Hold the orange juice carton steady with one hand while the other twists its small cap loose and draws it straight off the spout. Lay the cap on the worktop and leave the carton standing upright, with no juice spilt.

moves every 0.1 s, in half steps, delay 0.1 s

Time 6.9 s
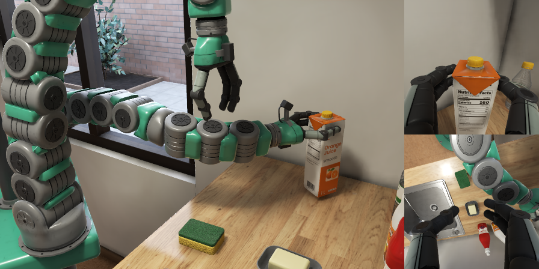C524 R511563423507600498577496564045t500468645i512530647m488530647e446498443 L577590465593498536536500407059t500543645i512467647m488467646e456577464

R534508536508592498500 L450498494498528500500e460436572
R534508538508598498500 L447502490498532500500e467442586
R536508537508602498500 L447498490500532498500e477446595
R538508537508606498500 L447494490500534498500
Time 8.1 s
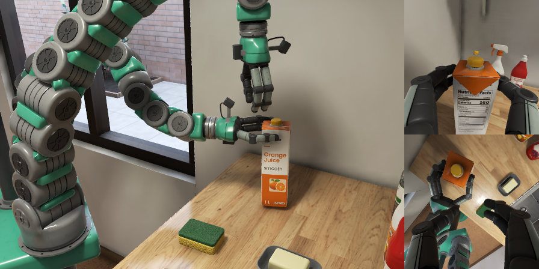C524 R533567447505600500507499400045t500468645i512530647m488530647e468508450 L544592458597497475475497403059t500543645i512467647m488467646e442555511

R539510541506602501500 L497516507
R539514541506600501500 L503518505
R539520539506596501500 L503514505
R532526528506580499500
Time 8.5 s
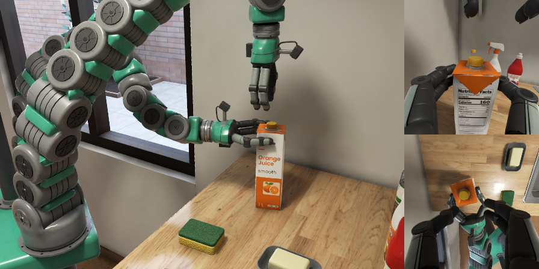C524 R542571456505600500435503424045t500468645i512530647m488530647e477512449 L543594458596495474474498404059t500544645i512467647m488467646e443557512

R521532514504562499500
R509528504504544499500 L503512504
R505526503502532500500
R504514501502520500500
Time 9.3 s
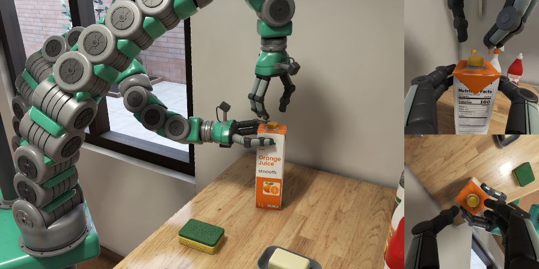C524 R544577457505600501415505448045t500468645i512530647m488530647e479515452 L544594458596495474474497404059t500544645i512468647m488467646e443557512

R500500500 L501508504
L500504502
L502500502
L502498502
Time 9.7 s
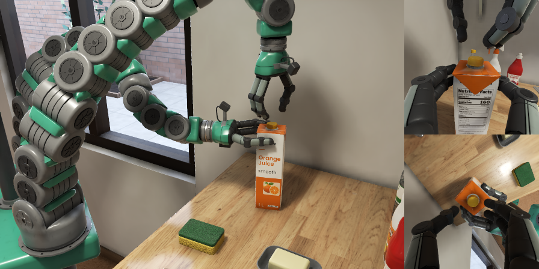C524 R544577457505600501415505448045t500468645i512530647m488530647e479515452 L543594458596496474474498404059t500544645i512467647m488467646e443557512

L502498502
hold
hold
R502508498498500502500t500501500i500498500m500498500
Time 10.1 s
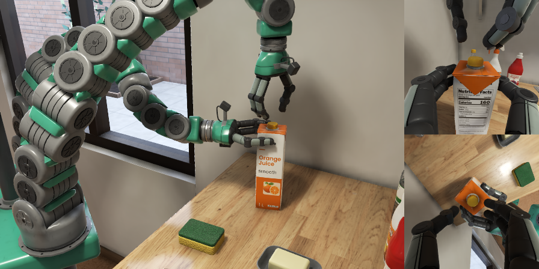C524 R544577457505600501415505448045t500468645i512530647m488530647e479515452 L544594458596496474474498404059t500544645i512467647m488467646e443556512

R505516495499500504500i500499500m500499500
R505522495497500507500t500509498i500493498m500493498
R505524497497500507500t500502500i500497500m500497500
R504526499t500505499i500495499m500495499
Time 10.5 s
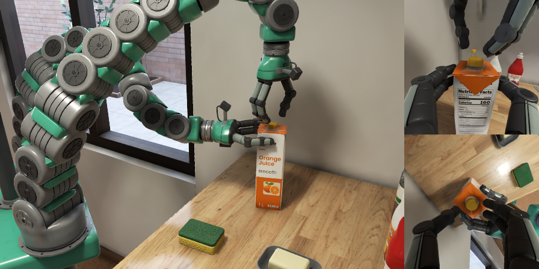C524 R545581456500600499415500448036t500473645i512526646m488526646e483517451 L544594458596496474474498403059t500544645i512467647m488467646e443556512

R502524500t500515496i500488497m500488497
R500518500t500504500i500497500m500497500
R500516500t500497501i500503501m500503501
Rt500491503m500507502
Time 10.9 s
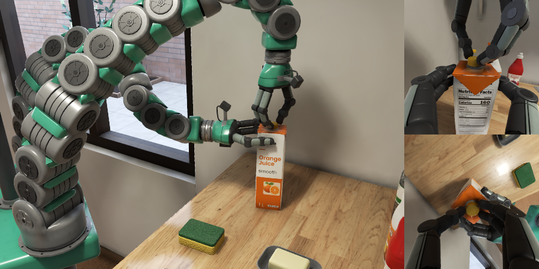C524 R545585456500600499415500448026t500478644i512521646m488522646e483518452 L544594458596496474474498403059t500544645i512467647m488467646e443556512

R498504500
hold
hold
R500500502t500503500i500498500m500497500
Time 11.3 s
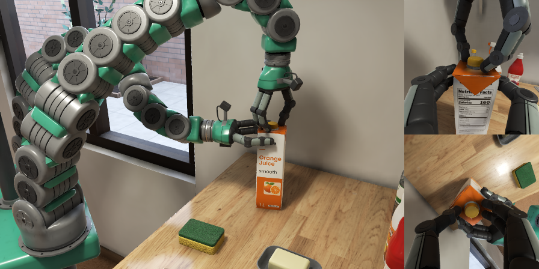C524 R545585456500600499415500448036t500473646i512526646m488526647e483518452 L544594458596496474474498403059t500544645i512467647m488467646e443556512

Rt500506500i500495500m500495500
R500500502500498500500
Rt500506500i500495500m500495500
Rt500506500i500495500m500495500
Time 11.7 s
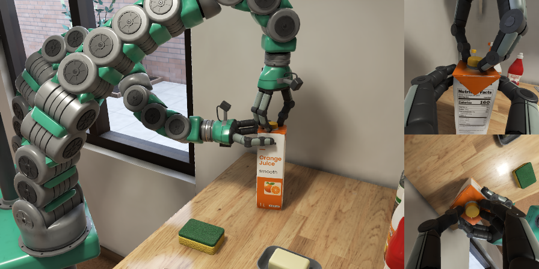C524 R545585457500600499415500447026t500479646i512521646m488521647e483518453 L544594458596496474474498403059t500544645i512467647m488467646e443556512

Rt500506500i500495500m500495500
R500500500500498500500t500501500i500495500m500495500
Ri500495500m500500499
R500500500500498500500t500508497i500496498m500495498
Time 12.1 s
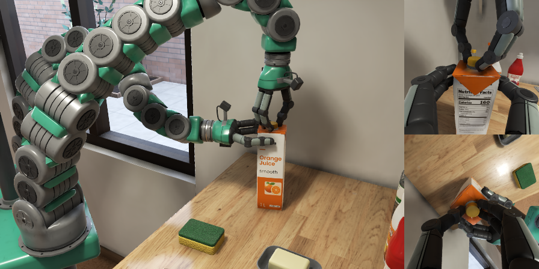C524 R545585457500600499415500447021t500480646i512517647m488519647e483518453 L544594458596496474474498403059t500544645i512467647m488467646e443556512

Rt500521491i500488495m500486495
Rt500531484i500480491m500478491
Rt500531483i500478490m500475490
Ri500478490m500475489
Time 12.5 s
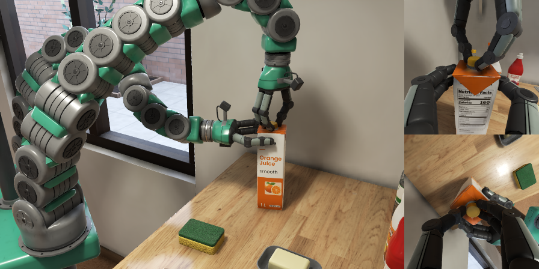C524 R545585457500600499416500446016t500484645i512516646m488518646e483518453 L544594458596496474474498403059t500544645i512468647m488467646e443556512

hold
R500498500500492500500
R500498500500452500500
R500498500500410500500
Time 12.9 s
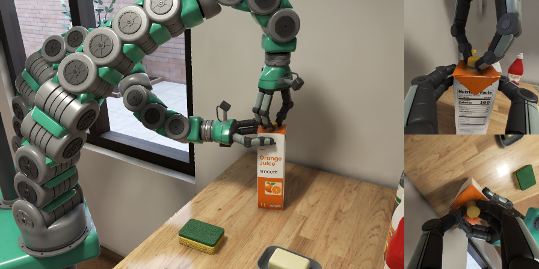C524 R545585457501600499423500436016t500484645i512516646m488518646e483518453 L544594458597496474474498403059t500544645i512468646m488468646e443556512

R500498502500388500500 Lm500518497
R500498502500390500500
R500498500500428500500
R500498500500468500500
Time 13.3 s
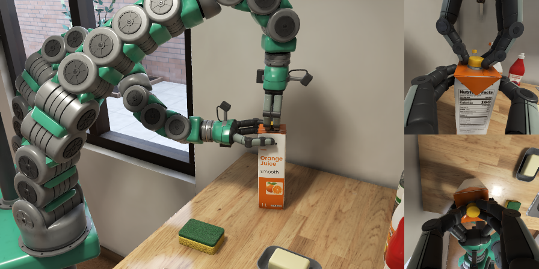C524 R545585457500600500480500402016t500484645i512515646m488518646e483518453 L544594458597496475475498403059t500545646i512468646m488468646e443556511

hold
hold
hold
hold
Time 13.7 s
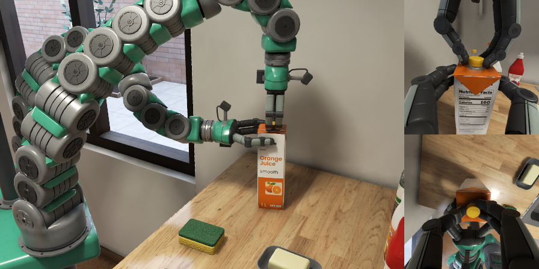C524 R545585457500600499484499401016t500484645i512515646m488518646e483518453 L544594458597496474474498403059t500544646i512468646m488468646e443556511

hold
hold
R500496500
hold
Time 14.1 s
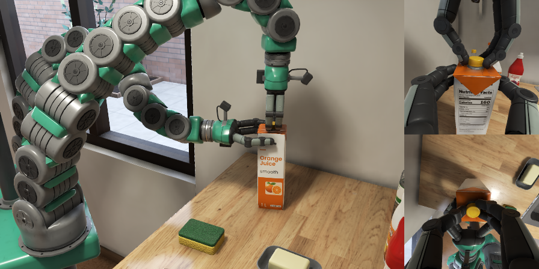C524 R545585457500600499484499401016t500484645i512515646m488518646e483518453 L544594458597496474474498403059t500544646i512468646m488468646e443556512

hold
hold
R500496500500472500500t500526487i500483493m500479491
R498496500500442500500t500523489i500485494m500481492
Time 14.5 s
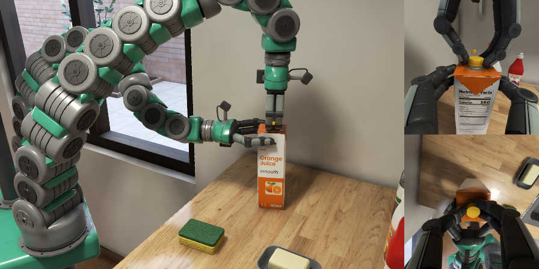C524 R545585457500600499496499400016t500484645i512515646m488518646e483518453 L544594458597496474474498403059t500544646i512468646m488468646e443556512

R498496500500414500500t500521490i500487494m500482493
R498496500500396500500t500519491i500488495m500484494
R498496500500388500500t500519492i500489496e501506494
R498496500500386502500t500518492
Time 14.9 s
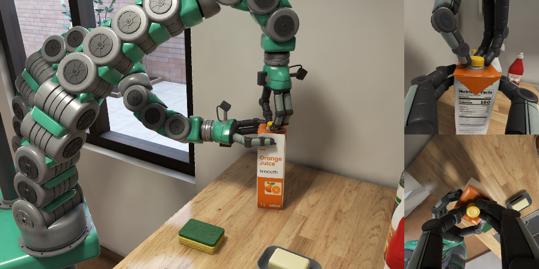C524 R545585457501600499556499417017t500483645i512515646m488518646e482519453 L544594458597496474474498403059t500544646i512468646m488468646e443556512

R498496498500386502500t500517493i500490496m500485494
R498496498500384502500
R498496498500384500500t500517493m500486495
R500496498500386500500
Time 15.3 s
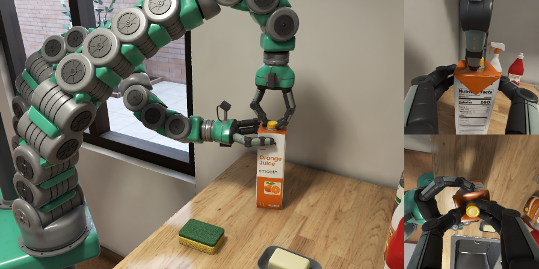C524 R545585457500600499599500483017t500483646i512515646m488518646e482520452 L544594458597496474474498403059t500544646i512468646m488468646e443556512

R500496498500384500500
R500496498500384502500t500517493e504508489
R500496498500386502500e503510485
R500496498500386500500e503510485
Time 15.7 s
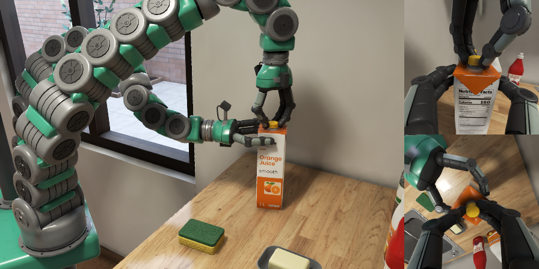C524 R544585457500600499580500561017t500483646i512515646m488518646e482521451 L544594458597496474474498403059t500544646i512468646m488468647e443556512

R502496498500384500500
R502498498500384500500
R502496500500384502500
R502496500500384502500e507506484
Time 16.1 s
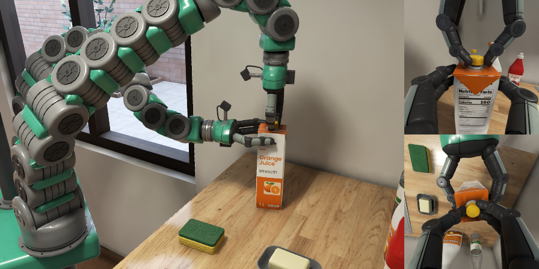C524 R545585456501600499500501600017t500483646i512515646m488518646e483523448 L544594458597496474474498403059t500544646i512468647m488468647e443556512

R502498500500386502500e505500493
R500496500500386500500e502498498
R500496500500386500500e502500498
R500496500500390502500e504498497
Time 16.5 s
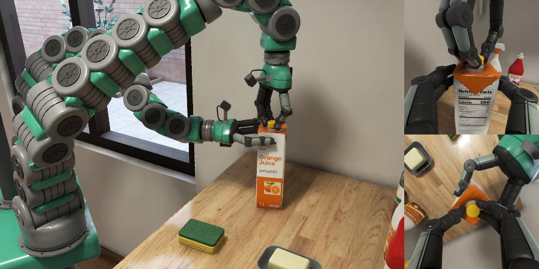C524 R545584456501600500427501569017t500483646i512516646m488518646e483523447 L544594458597496474474498403059t500544645i512468647m488468647e443556512

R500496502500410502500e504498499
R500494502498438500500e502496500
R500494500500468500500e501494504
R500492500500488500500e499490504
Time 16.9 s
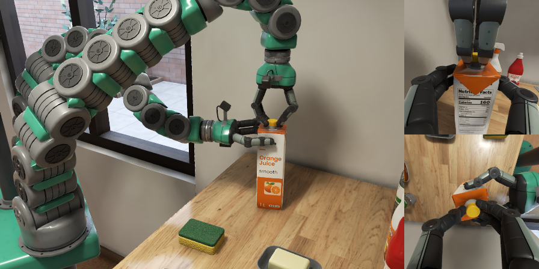C524 R545583456501600499407501537017t500483646i512515646m488518646e484522448 L544594458596496474474498403059t500544645i512468647m488468647e443556512

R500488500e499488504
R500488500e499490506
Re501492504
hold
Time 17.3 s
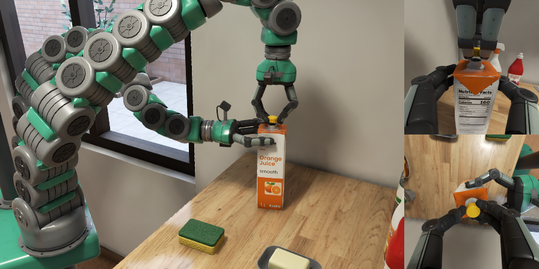C524 R545581456500600500407501536017t500483646i512515646m488518646e484520448 L544594458596496474474498403059t500544645i512468647m488468647e443556512

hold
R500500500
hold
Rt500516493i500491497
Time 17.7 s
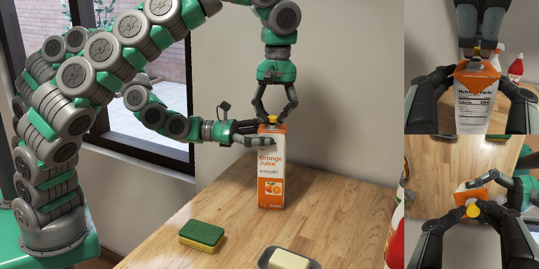C524 R545581456500600500407501536017t500483646i512515646m488518646e484520448 L544594458596496474474498403059t500544645i512468647m488468647e443556512

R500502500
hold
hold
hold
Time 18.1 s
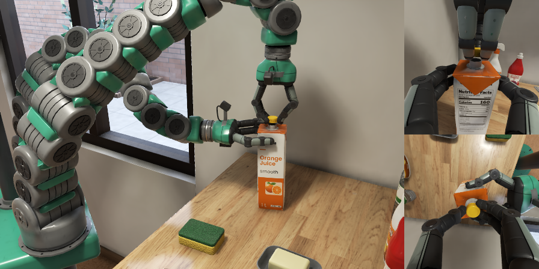C524 R545581456500600500407501536017t500483645i512516646m488518646e484520449 L544594458596496474474498403059t500544645i512468647m488468647e443556512

R502486498501502494500 L500502500t500487499i500510498m500509498
R506476489502508489500 Lt500499500i500501500m500501500
R521478465502518487500 Lt500501500i500499500m500499500
R540492437502530487500 Lt500501500i500498500m500498500
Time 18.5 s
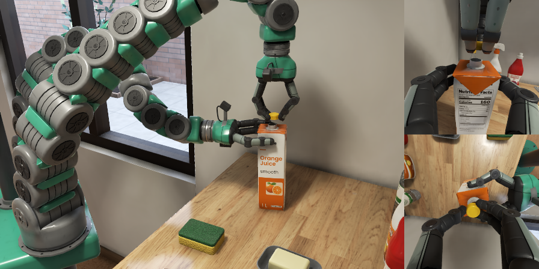C524 R548578451507600500411506544017t500483645i512516646m488518646e481518448 L544594458596496474474498403064t500547645i512466647m488466647e443557512

R556504413502542487500 Lt500501500i500498500m500498500
R560514404504552489500 Lt500501500i500498500m500497500
R559544408505558497500 Lt500507500i500488500m500488500
R551572422505560505500 Lt500514500i500482500m500482500
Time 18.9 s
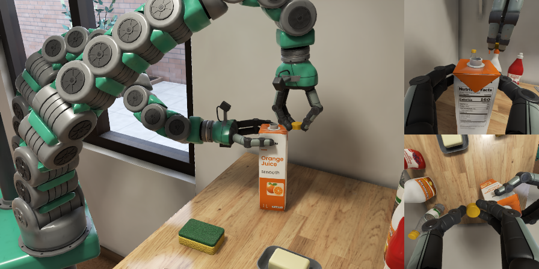C524 R559582435512599499429509570017t500483645i512516646m488518646e489522435 L544594458596496474474498403070t500550646i512463647m488462647e443557512

R536598448504558509500 Lt500519499i500479500m500479500
R522616469502550512500 L498500500t500520498i500482500m500482500
R513624483500534512500 L487500505t500511499m500489499
R509626486500518510500 L471500508t500501500
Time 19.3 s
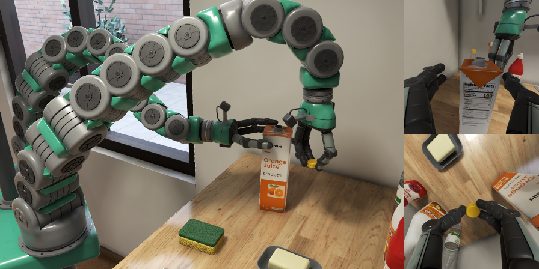C524 R565608426502600499458501591017t500483645i512516646m488518646e500534430 L542594459596496474474498403115t500572644i512439647m488439647e442556512

R509622484 L448502515t500494501
R509618486 L430502518t500492501m500499500
R508606488500500500500e516552501 L422502520
R506588491 L426502519
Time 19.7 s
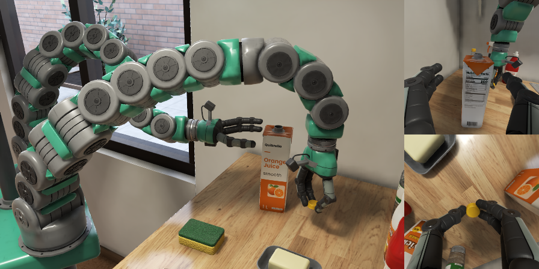C524 R566629424500600499460500592017t500483645i512516646m488518646e505545430 L530595462596496474474498403109t500564645i512439647m488438646e436554518

R504564491 L442502516
R502544498 L464502512
R502528500 L483500506
R500520502
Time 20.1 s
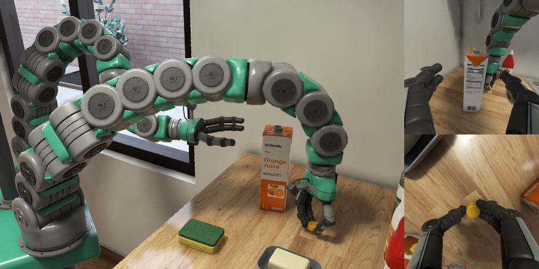C524 R567639423500600500460500592017t500483645i512516646m488518646e507550429 L521595464596496474474498403108t500564646i512439647m488438647e432553521

hold
R500504500 L500498500
R500500500
hold
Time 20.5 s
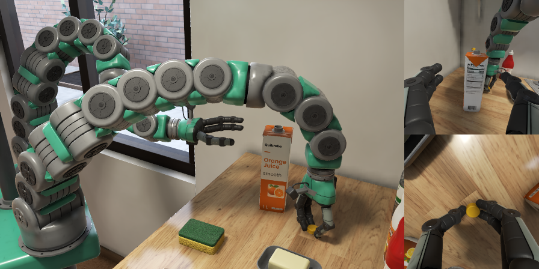C524 R567641423500600499460501592017t500483645i512516646m488518646e507551430 L521595464596496474474498403108t500564646i512439647m488438647e432552521

hold
hold
Rt500508497i500495498m500493497
Rt500499500i500499500m500499500
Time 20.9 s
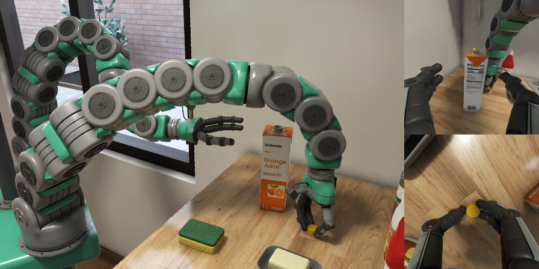C524 R567641423500600499460501592017t500483645i512516646m488519646e507551430 L521595464596496474474498403108t500564646i512439647m488438647e432552521

Ri500501500m500501500
Rt500499500i500502500m500501500
Rt500499500i500503500m500502500
Rt500498500i500503500m500503500
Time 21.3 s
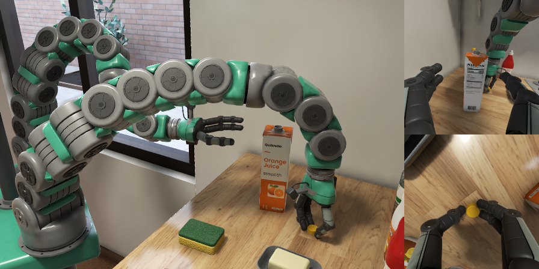C524 R567641423500600499460501592022t500481646i512518646m488521647e507551430 L521595464596496474474498403108t500564646i512439647m488438647e432552521

Rt500490500i500510500m500509500
Rt500490499i500511500m500510499
Rt500492500m500506500
Ri500504500
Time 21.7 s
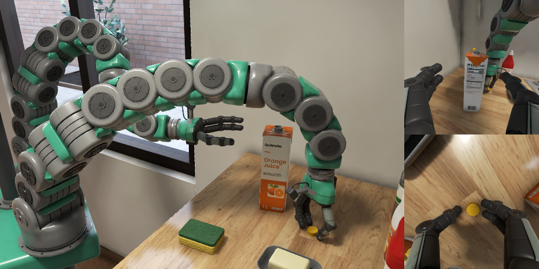C524 R567641423500600499460501592040t500471645i512528646m488529646e507551430 L521595464596496474474498403108t500564646i512439647m488438647e432552521

hold
hold
R500494500
R500484500
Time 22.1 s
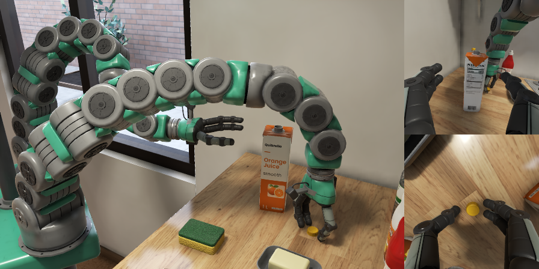C524 R567640423500600499460501592042t500470646i512529646m488529647e507551430 L521595464596496474474498403108t500564646i512439647m488438647e432552521

R502466500
R504450497
R505432495
R509422492
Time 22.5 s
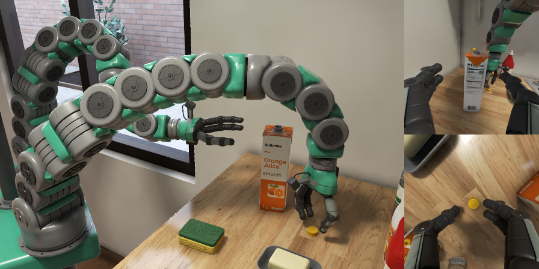C524 R567628422500600499460501592042t500470646i512529646m488529647e506546429 L521595464596496474474498403108t500564646i512439647m488438647e432552521

R508420490
R510428490
R506446491
R505464495
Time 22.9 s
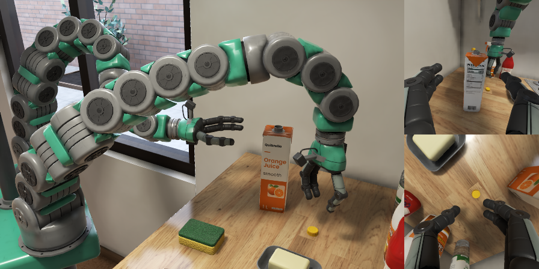C524 R569616420500600499460501592042t500470646i512529646m488529647e506543424 L521595464596496474474498403108t500564646i512439647m488438647e432552521

R504478497
hold
hold
R500502500
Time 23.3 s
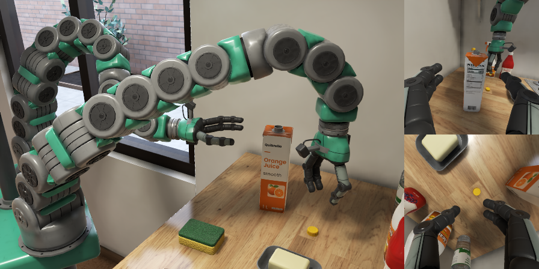C524 R570613420500600499460501592042t500470646i512529646m488529647e507542423 L521595464596496474474498403108t500564646i512439647m488438647e432552521

hold
hold
hold
R500502502
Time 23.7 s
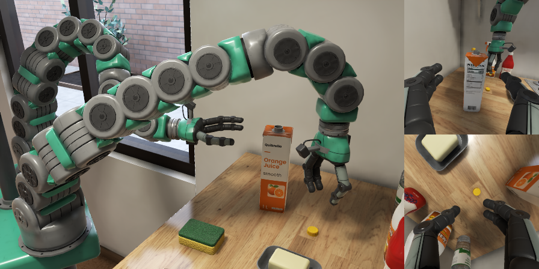C524 R570613420500600499460501592042t500470646i512529646m488529647e507543423 L521595464596496474474498403108t500564646i512439647m488438647e432552521

hold
hold
hold
hold
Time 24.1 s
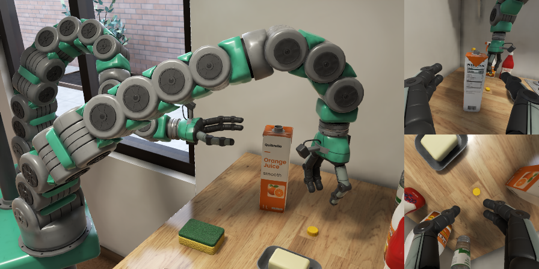C524 R570613420500600499460501592042t500470646i512529646m488529647e507543423 L521595464596496474474498403108t500564646i512439647m488438647e432552521

hold
hold
hold
hold
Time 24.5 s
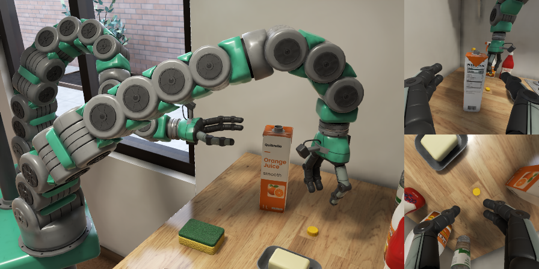C524 R570613420500600499460501592042t500470646i512529646m488529647e507543423 L521595464596496474474498403108t500564646i512439647m488438647e432552521

hold
hold
hold
hold
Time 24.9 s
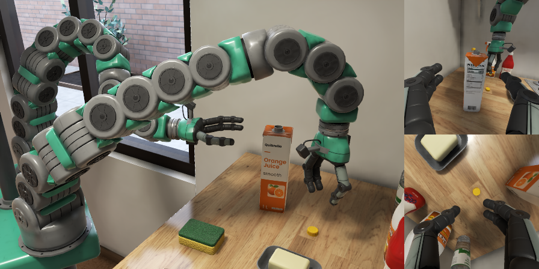C524 R570613420500600499460501592042t500470646i512529646m488529647e507543423 L521595464596496474474498403108t500564646i512439647m488438647e432552521

hold
hold
hold
hold
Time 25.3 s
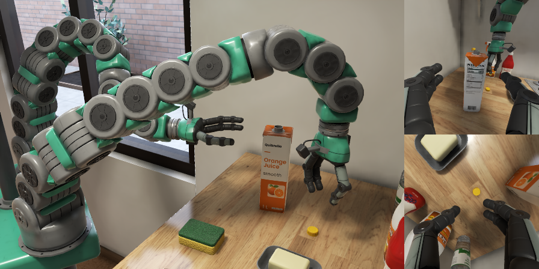C524 R570613420500600499460501592042t500470646i512529646m488529647e507543423 L521595464596496474474498403108t500564646i512439647m488438647e432552521

done
